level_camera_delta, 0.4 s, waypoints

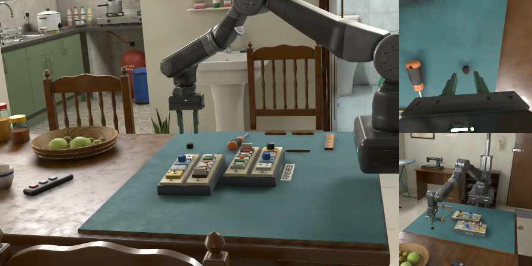R -69 497 1867, 0 100 -1, -98 1 20, 39. Base. Camera 573, -2 26 96, 100 7 0

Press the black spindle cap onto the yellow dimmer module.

R500504502501500500500 B500500500
